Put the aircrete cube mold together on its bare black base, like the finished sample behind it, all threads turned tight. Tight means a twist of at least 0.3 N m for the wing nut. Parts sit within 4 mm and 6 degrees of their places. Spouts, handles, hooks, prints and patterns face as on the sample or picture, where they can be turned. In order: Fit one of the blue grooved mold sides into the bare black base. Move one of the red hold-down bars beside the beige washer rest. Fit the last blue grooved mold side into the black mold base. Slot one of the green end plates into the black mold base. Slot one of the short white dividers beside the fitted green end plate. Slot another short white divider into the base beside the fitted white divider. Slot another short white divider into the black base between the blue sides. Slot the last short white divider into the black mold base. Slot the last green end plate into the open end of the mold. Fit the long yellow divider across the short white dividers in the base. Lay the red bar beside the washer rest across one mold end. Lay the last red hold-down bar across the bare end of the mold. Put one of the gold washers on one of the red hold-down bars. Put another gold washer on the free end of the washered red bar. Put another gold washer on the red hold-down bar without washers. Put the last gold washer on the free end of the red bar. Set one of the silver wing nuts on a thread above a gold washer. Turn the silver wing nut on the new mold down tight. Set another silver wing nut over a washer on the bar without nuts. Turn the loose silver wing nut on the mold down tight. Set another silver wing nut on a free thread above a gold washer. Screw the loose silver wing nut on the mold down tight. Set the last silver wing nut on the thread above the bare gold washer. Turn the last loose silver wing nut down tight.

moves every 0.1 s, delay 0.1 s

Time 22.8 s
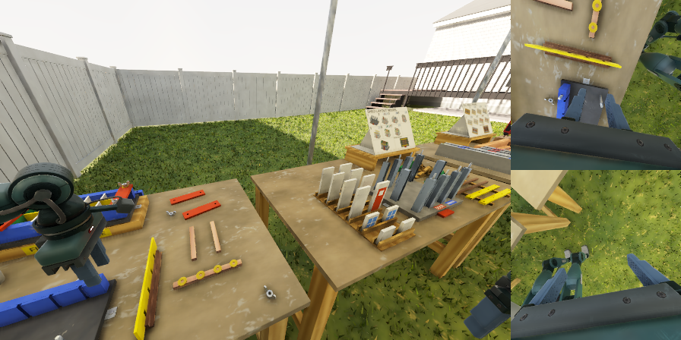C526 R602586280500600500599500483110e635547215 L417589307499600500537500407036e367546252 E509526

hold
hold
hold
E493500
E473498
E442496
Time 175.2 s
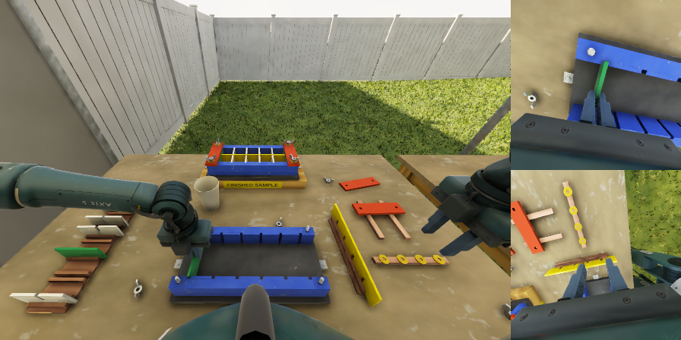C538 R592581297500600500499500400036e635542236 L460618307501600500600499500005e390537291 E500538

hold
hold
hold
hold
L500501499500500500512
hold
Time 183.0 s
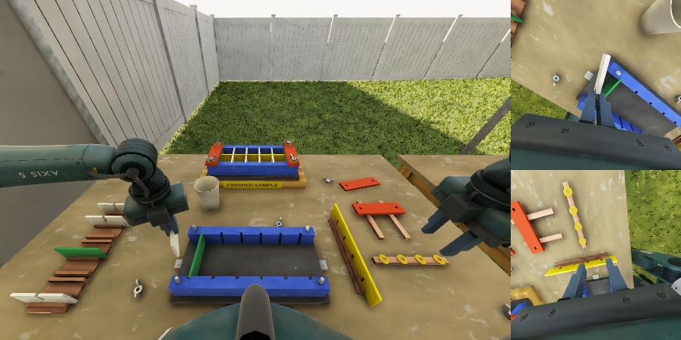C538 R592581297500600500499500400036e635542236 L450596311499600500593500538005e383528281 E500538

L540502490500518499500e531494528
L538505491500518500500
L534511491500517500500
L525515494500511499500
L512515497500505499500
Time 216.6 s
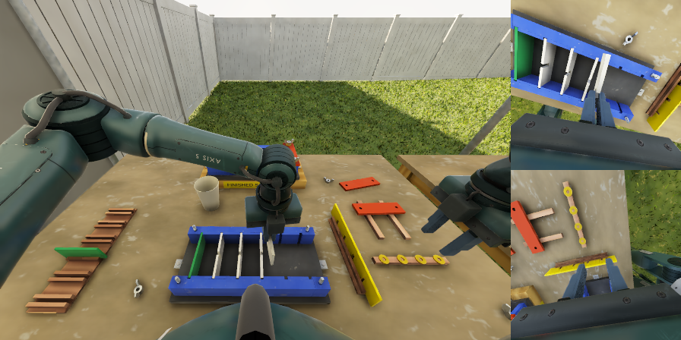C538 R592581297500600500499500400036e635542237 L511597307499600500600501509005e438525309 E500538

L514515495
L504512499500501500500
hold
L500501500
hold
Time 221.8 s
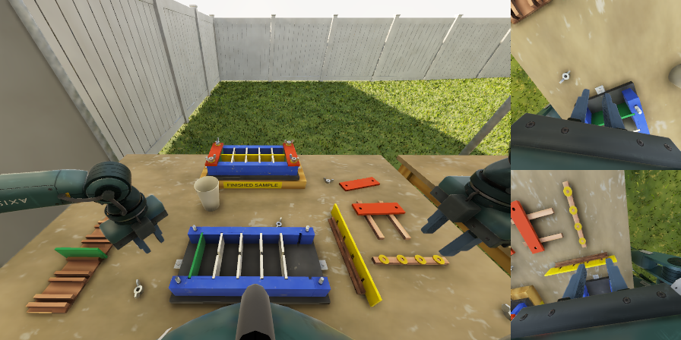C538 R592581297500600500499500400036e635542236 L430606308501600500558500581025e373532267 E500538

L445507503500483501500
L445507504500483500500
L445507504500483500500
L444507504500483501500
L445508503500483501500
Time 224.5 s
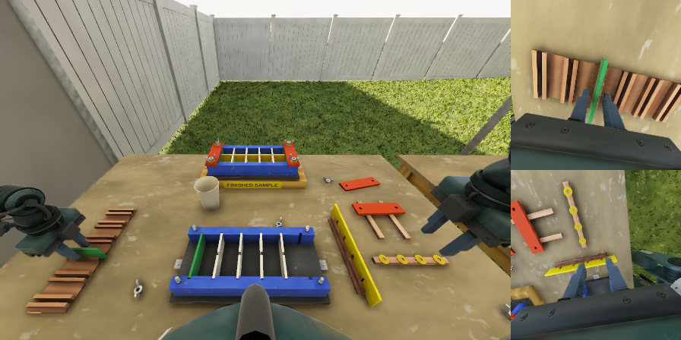C538 R592581297500600500499500400036e635542236 L372622311500600500500500600025e365542240 E500538

hold
hold
hold
L500499500
L500494500
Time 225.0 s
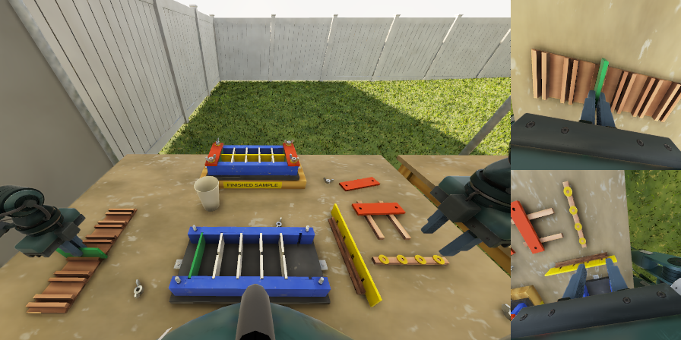C538 R592581297500600500499500400036e635542236 L372622311500600501500499600005e365542240 E500538

L501487500
L506478500500502500500
L514472500499504500500
L530473499499509500500
L544479498500512500500
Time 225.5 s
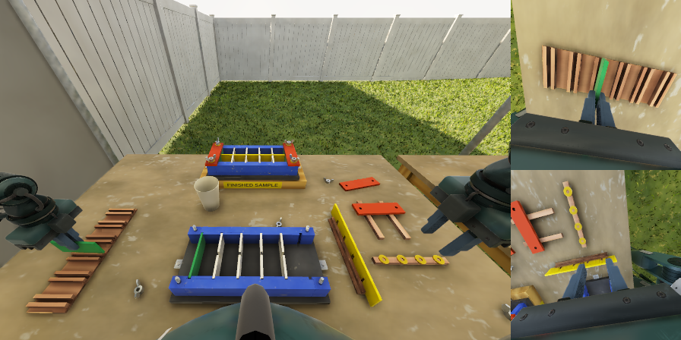C538 R592581297500600500499500400036e635542237 L377612311500600500504500600005e365541238 E500538

L551481498500514500500
L551482498500514500500
L551483498500515500500
Re500501500 L552485498500515499500e504489525
L552487499500514499500e507485530
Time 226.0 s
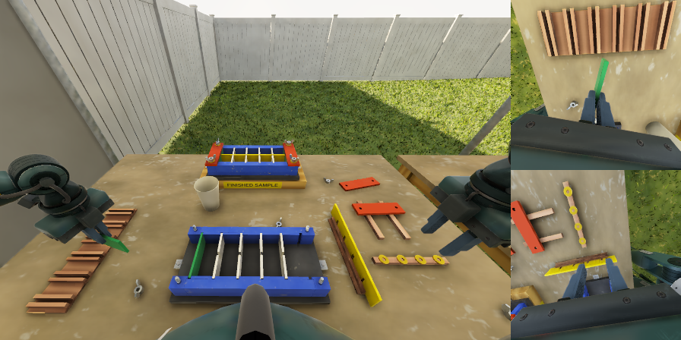C538 R592581297500600500499500400036e635542237 L404602310499600501531500595005e366540244 E500538

L552488498500514500500
L553491497499515500500
L553493498499515499500
L553494499500515499500
L554495498500515500500
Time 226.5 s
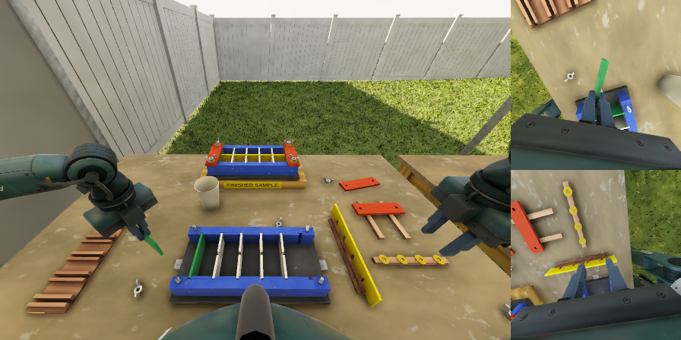C538 R592581297500600500499500400036e635542237 L433597309500600500555500583005e372532263 E500538

L554497498500515500500e530485545
L554498498500515499500
L554499499500515499500
L553500499500515500500
L554501498500515500500
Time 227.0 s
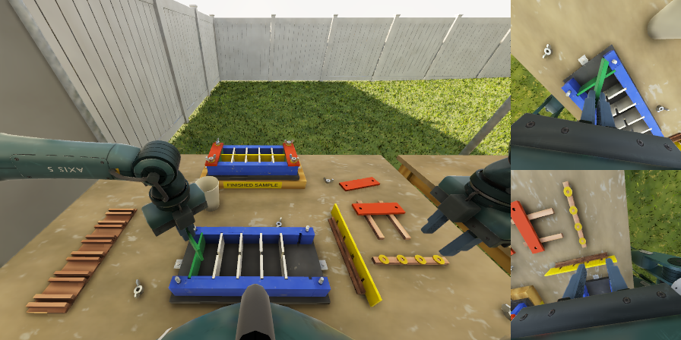C538 R592581297500600500499500400036e635542237 L462595308499600500576500564005e389526287 E500538

L554502498500515499500e548496532
L553502499500515499500
L553502499500515499500
L554502498500515499500
L553502498500515500500
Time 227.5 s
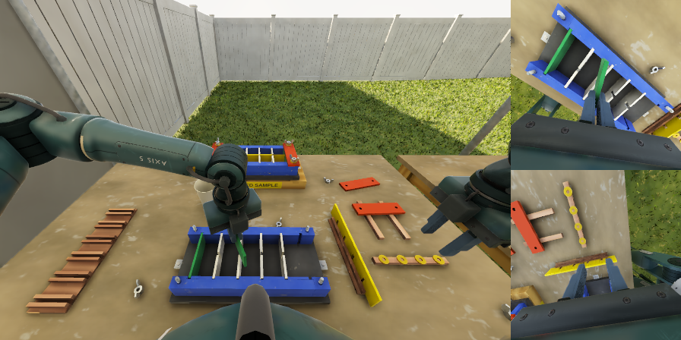C538 R592581297500600500499500400036e635542237 L491596307500600500591500540005e415525304 E500538

L554501498500515500500
L554500499500515499500
L554500499500515499500
L553501499500515499500
L547507499500513500500
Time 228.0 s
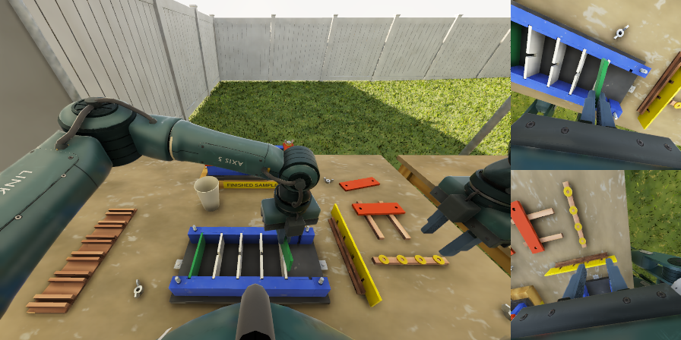C538 R592581297500600500499500400036e635542237 L520597306500600499599500513005e444528310 E500538

L538512499500511500500
L523515500501507499500
L509514501
L500508501
hold
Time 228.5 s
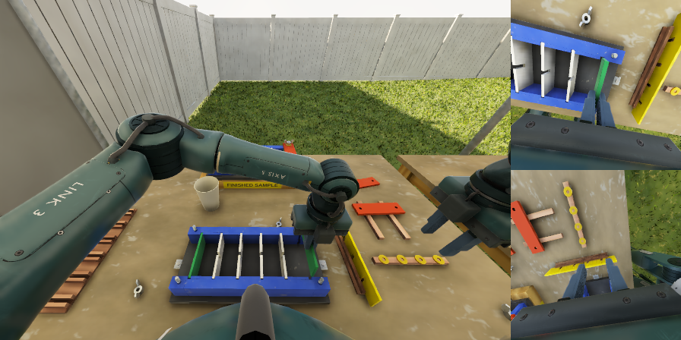C538 R592581297500600500499500400036e635542237 L534603306500600500600500500005e461533309 E500538

hold
hold
L500503500499500500500
L500506500
L500507500
L500505500
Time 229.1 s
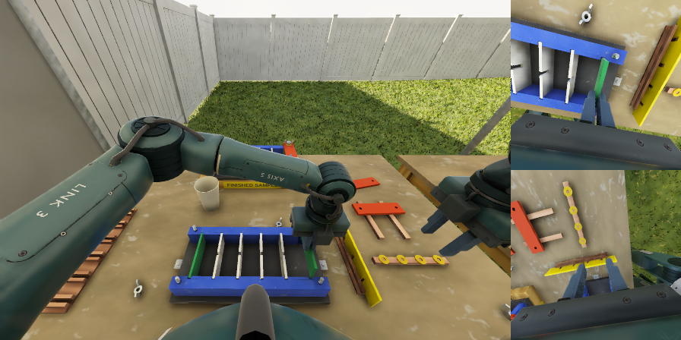C538 R592581297500600500499500400036e635542236 L534605306500600499600500500005e460534309 E500538

L499505500
L499505500
L500504500
hold
L500501500500500499500
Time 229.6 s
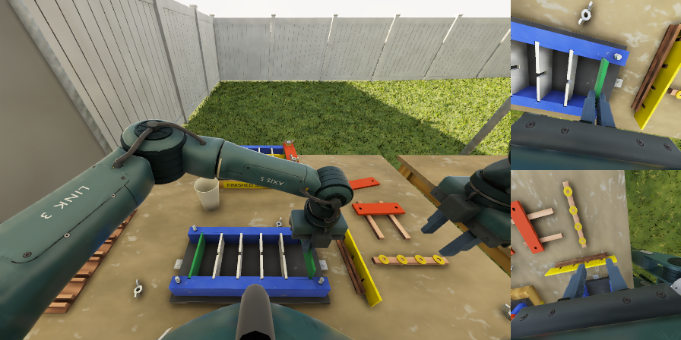C538 R592581297500600500499500400036e635542236 L534607306500600499600500500005e461536309 E500538

hold
hold
hold
L500506499
L500512499
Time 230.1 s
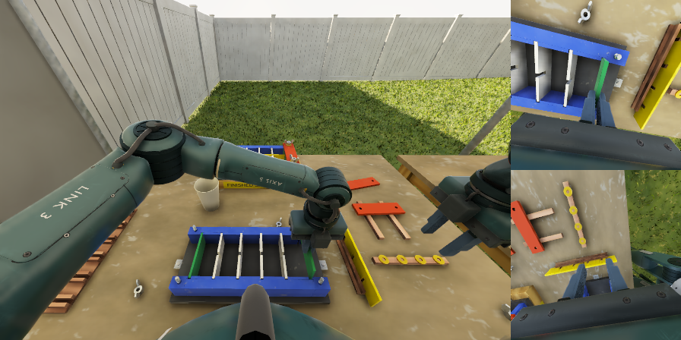C538 R592581297500600500499500400036e635542237 L534608306501600499600499500005e460536309 E500538

L500517500
L500520501
L500520500
L500517499
L500511500
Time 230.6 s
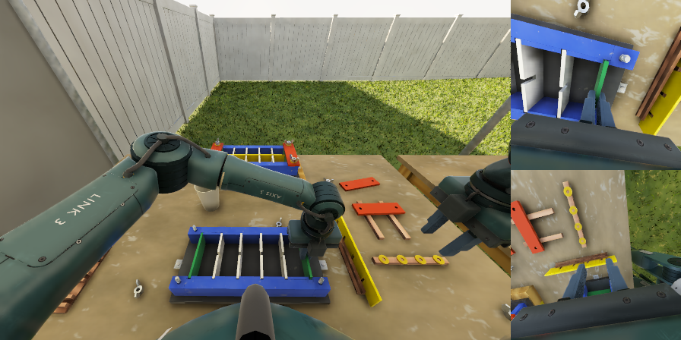C538 R592581297500600500499500400036e635542236 L534617306501600499600499500005e461541309 E500538

L501507500
hold
hold
hold
L500503500499500500512
hold
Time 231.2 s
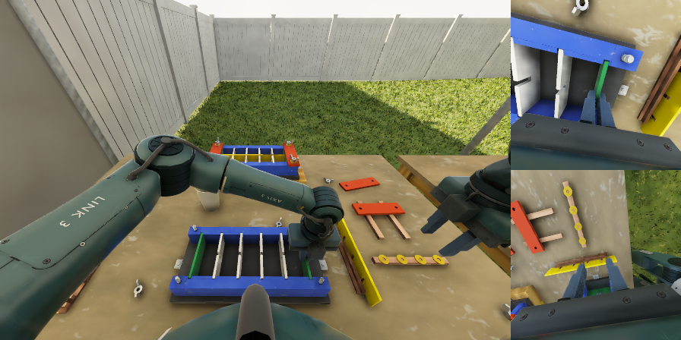C538 R592581297500600500499500400036e635542237 L534619306501600499600499500005e462542309 E500538

L500502500
hold
L499496500
L500490500
L500481500
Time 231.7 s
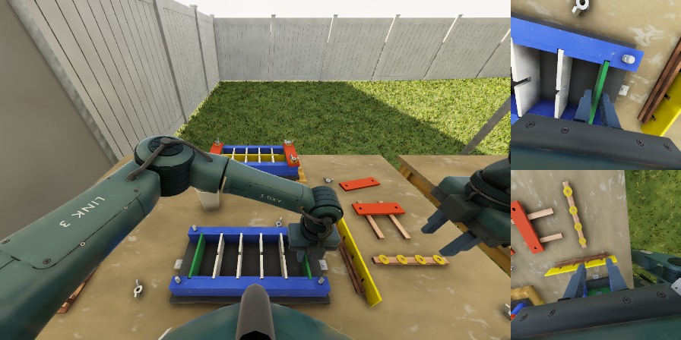C538 R592581297500600500499500400036e635542237 L534619306501600499600499500017e462543309 E500538

L500471500
R499502500500498500493 L489468499
R497504500500494500500 L472472498e471476504
R494509500500487500500 L457479497e459478504
R491515501500479500500 L449485496500500501500e452483502
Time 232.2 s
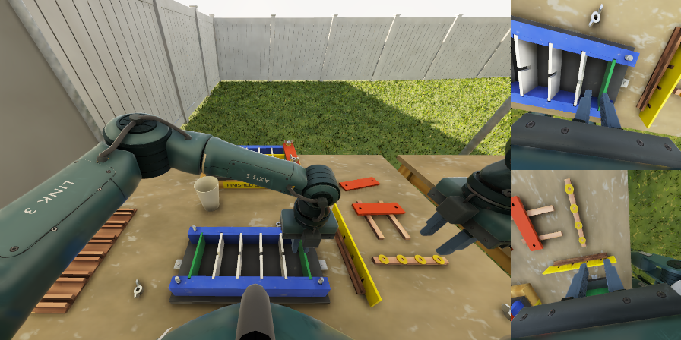C538 R591583297500600501506501400029e635542237 L526605305501600499600499500017e455533310 E500538

R488520501500472500500 L446489496e449488499
R486523501500469499500 L446490496e448489495
R485524501500467499500 L446490496e446490491
R485524501500466500500 L445490496500500501500e445492487
R486524502500466501500 L445490495
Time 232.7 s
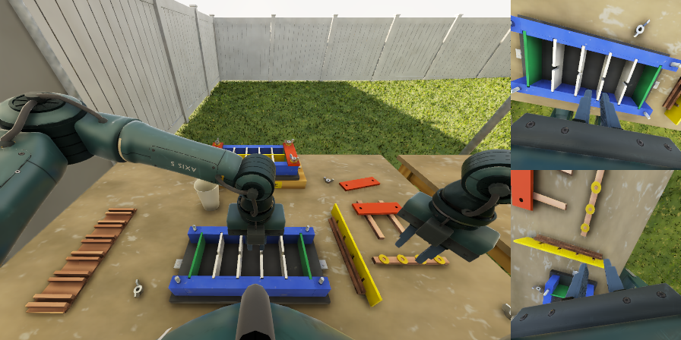C538 R585594297501600500557500418029e635539241 L498598303501600500600499500017e427526308 E500538

R486524502500466500500 L446490495
R486524501500466500500e498500518 L446491496
R485524501501466500500e497505519 L446491496
R486523501501468500500e496502518 L447490496
R487521501500470500500 L447489496500500500500
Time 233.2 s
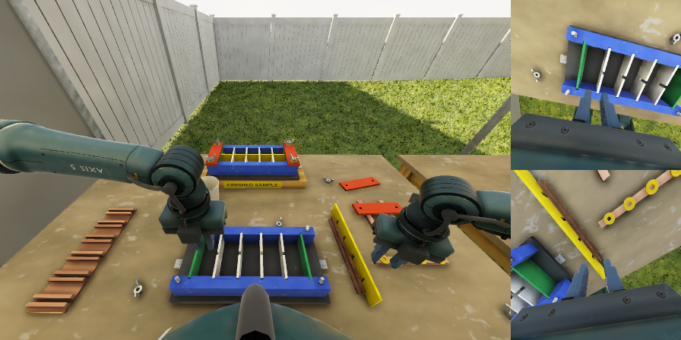C538 R577608298500600500595500467029e633537250 L468593301500600500600500500017e398524294 E500538

R490517501500475500500 L446490495
R493511501500483501500 L447490496
R496506501500491501500e499504505 L447490496
R499503500500497500500 L447490496
L446490496
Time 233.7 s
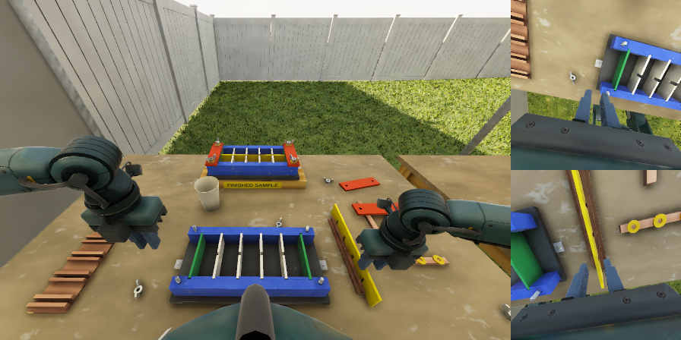C538 R573615299500600500600500501029e632538257 L440588298501600500600499500017e374529267 E500538

L446490497
L448490497
L453491497
L462493498
L473495499
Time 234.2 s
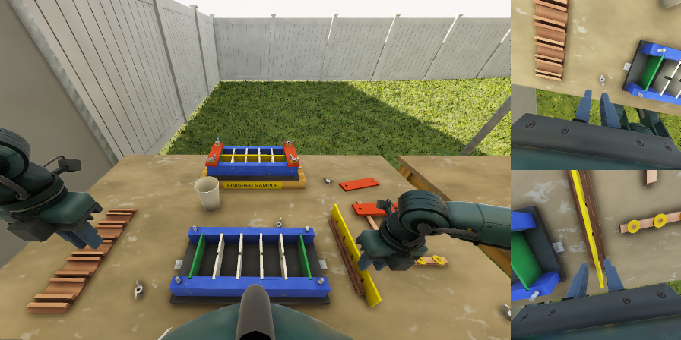C538 R573615299500600500600500500029e632538257 L413583296500600500600500500017e365539240 E500538

L485497500
hold
hold
hold
R500503504
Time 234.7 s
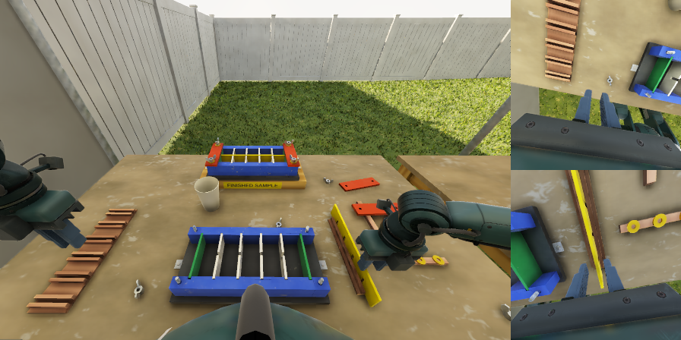C538 R573615299500600500600500500029e632538257 L407582295500600500600500500017e365541235 E500538

R500508507500501500500
R500512506
R500514503
R500514501
R500511500
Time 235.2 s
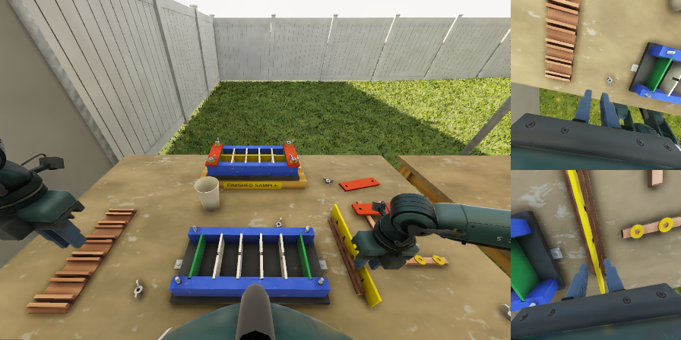C538 R573620301500600500600500499029e631539260 L407582295500600500600500500017e365541235 E500538

R500506500
hold
hold
hold
R500500500500500500471
hold
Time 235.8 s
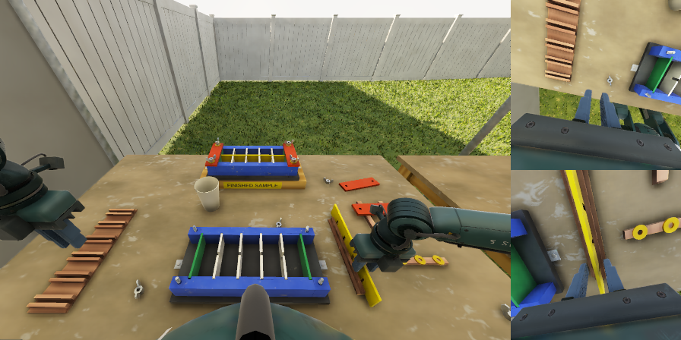C538 R573623301500600500600500499029e630540261 L407582295500600500600500500017e365541235 E500538

hold
hold
hold
hold
R500497500
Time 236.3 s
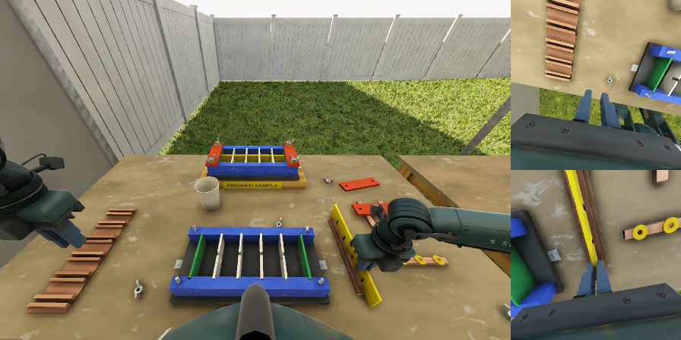C538 R573623301500600500600500499005e630540261 L407582295500600500600500500017e365541235 E500538

R500490500
R500479500
R499467500
R491461500500505500500
R478462501500512500500
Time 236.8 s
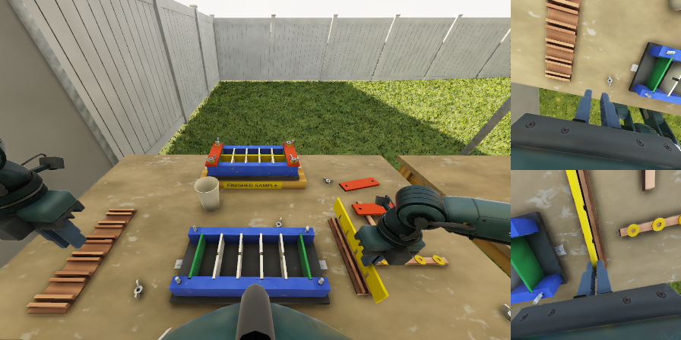C538 R572612301500600500600500498005e631538258 L407582295500600500600500500017e365541235 E500538

R467468502500516499500e488482530
R462473502500518499500e482479537
R460477502500519500500e478480538
R460480502500520501500e475481536
R461484503500520501500
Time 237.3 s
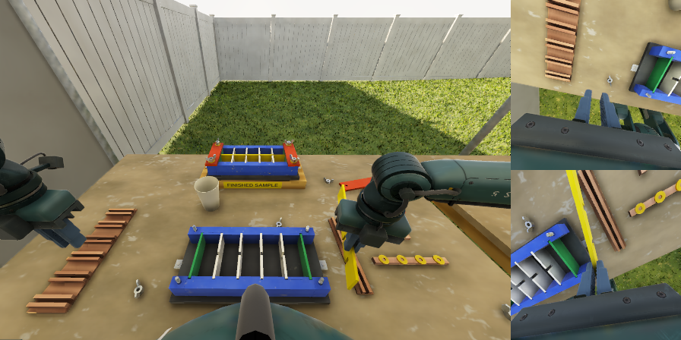C538 R553596302500600500595500467005e624529273 L407582295500600500600500500017e365541235 E500538

R461489503500520500500
R460493503500520500500
R460498502500519500500
R460503503500519501500e462493529
R460507503501520501500e461493526
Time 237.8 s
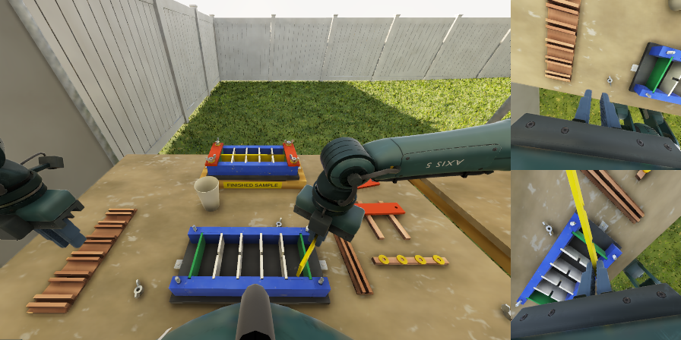C538 R532592303501600500577499436005e606522291 L407581295500600500600500500017e365541235 E500538

R461509503501520500500
R461508503500519500500
R460507503500519500500
R460506503501520501500
R460504503501520501500
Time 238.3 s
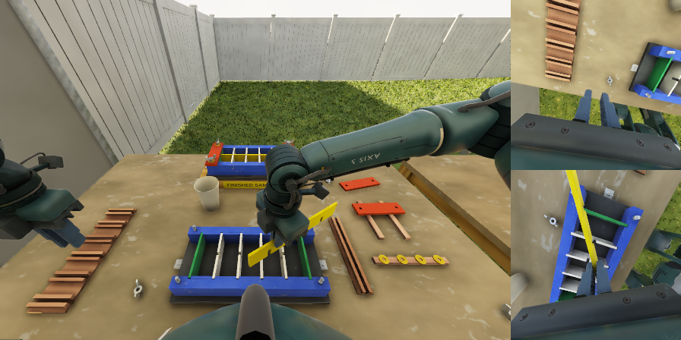C538 R510596305500600500549499413005e584520304 L407581295500600500600500500017e365541235 E500538

R460502503500520500500
R460501503500519500500
R460500503501519500500
R463503503501518500500e464500503
R467510503501516501500e465502501
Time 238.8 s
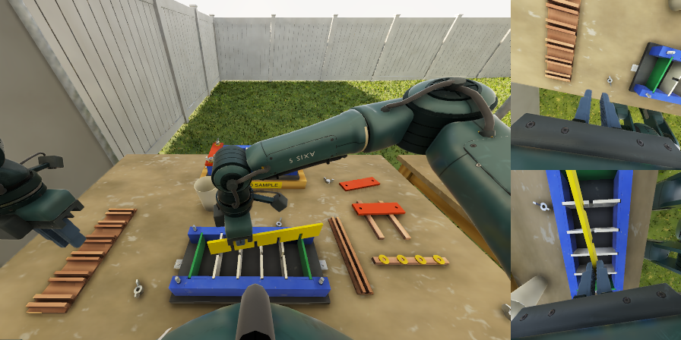C538 R488597306500600500514500401005e562521309 L407581295500600500600500500017e365541235 E500538

R476516502500512501500e475507501
R488517501e487511502
R497513501
R501506500501500500500 L500500500
hold
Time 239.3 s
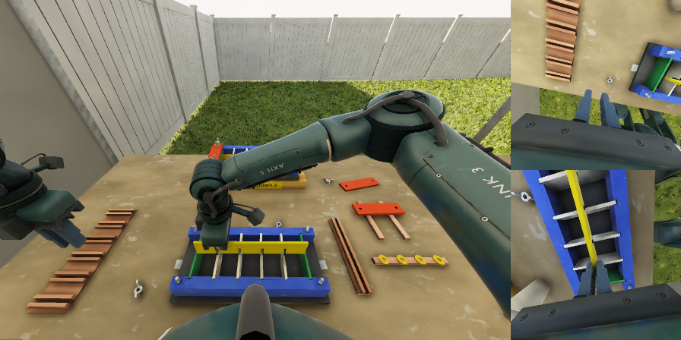C538 R479604307499600500500500400005e551525310 L407582295500600500600500500017e365541235 E500538

R500499500
hold
R499501501
R498503501499500499500
R498505501
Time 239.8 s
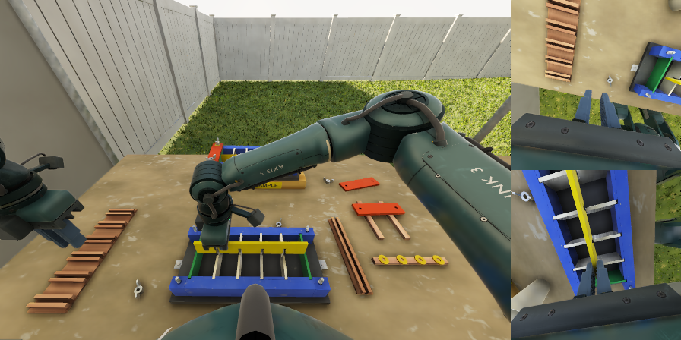C538 R479605307500600500500500400005e551525310 L407582295500600500600500500017e365541235 E500538

R499506501
R500506500
R500505500
R500503500
hold
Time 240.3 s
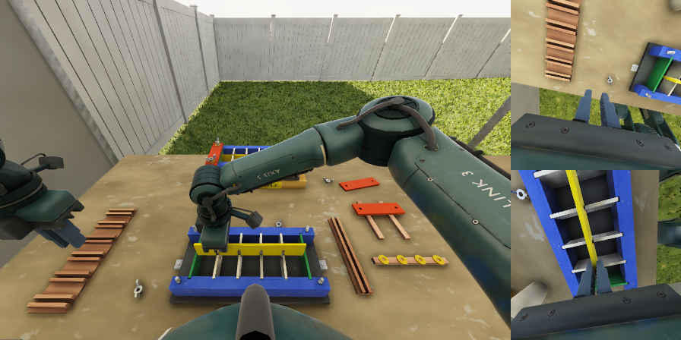C538 R479608307500600500500500400005e550527310 L407582295500600500600500500017e365541235 E500538

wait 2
R500504500
R500509500
R500512500
R500511500
R500509499
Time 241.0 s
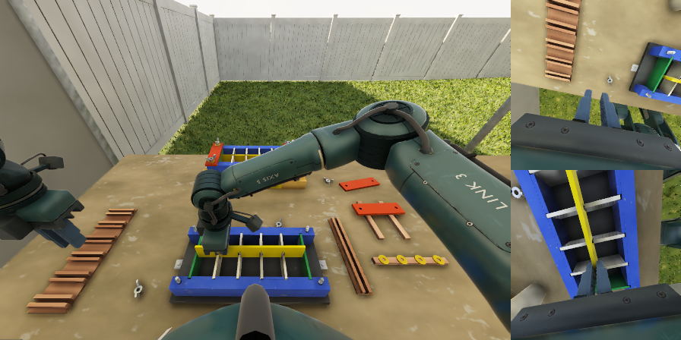C538 R479611307500600500500500400005e549529310 L407582295500600500600500500017e365541235 E500538

R500506500
R500503500
hold
hold
hold
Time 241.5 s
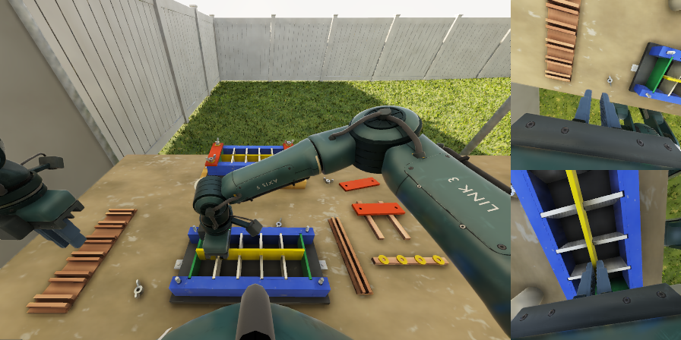C538 R479614307500600500500500400005e549531311 L407582295500600500600500500017e365541235 E500538

R500504500
R500509500
R500512500
R501512500
R500509500
R500505501
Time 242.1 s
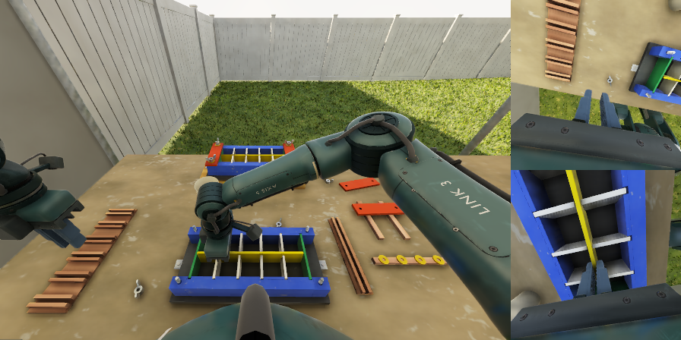C538 R479619307500600500500500400005e548534311 L407582295500600500600500500017e365541235 E500538

hold
hold
hold
R501503500500501500512
hold
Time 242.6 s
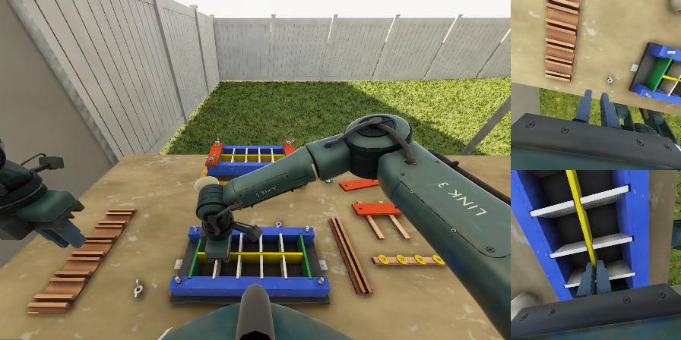C538 R479620307500600500500500400006e548534311 L407582296500600500600500500017e365541235 E500538

R500501500500500500500
hold
R500496500
R500490500
R500481500
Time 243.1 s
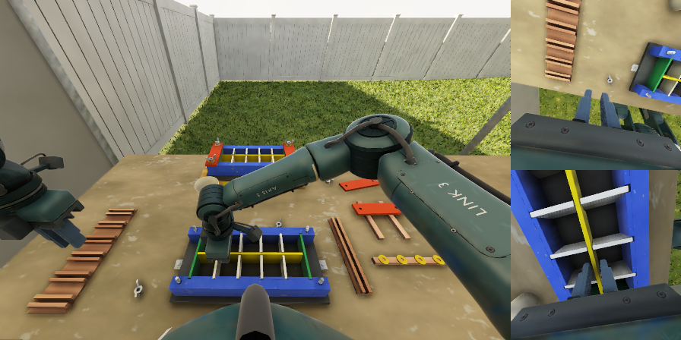C538 R479619307500600500499500400017e548534311 L407582295500600500600500500017e365541235 E500538

R500470500
R511469504500500500540
R530477510500500500540
R545488515500500500540
R551495518500499500537
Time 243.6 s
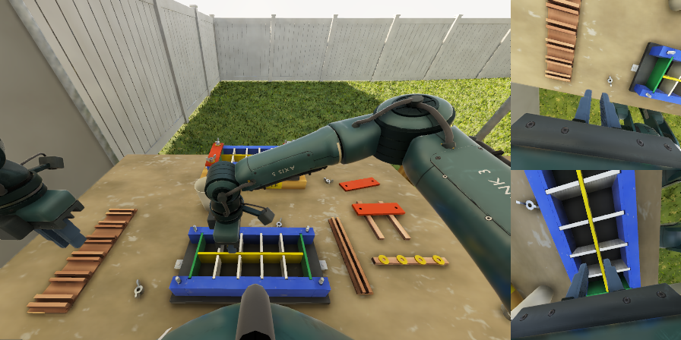C538 R487606310500600500499500400033e556527311 L407582296500600500600500500017e365541235 E500538

R552499518e548494492
R551499518
R552499518
R552498519500499500500
R552498519
